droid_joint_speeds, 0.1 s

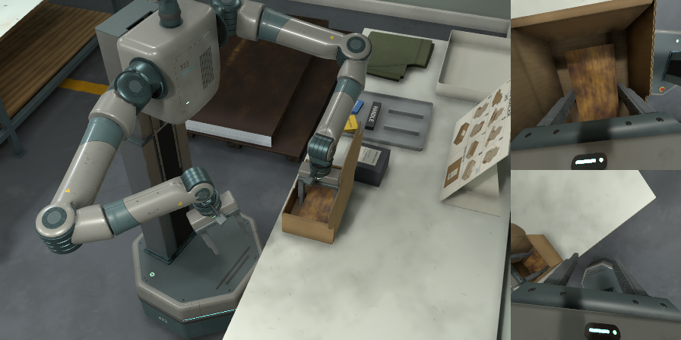R joints 50 74 -53 134 80 -81 91, 456 -336 981, 17 20 -97, -55 -79 -26, 84. L joints 82 18 -112 100 78 -67 8, 540 35 815, 0 0 -100, -98 -21 0, 100. Torso joints 765. Base. Camera 1109 -1142 2290, -40 58 -71, 84 53 -4

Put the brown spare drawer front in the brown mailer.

[0.00, 0.00, 0.00, 0.00, 0.00, 0.00, 0.00, 0.34, 0.00, -0.01, 0.00, -0.01, 0.01, 0.00, 0.00, 0.10, 0.000, 0.000, 0.000, 0.00]
